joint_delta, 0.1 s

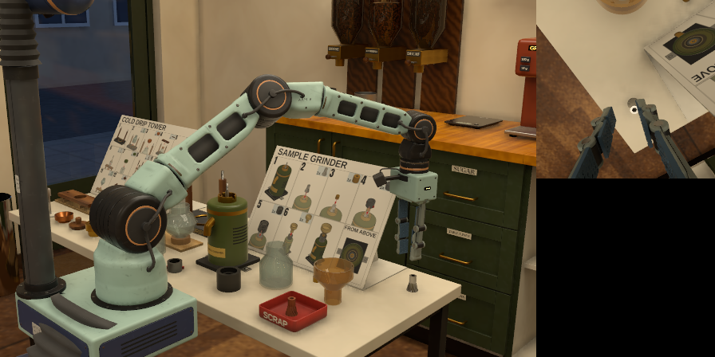R joints 4 55 -33 58 27 74 -14, 635 -217 115, -1 0 -100, 32 95 -1, 34. Torso joints 245. Base. Camera -605 -959 656, 70 67 -26, 69 -72 0

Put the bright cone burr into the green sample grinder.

R516556512423511510525500 B500500500
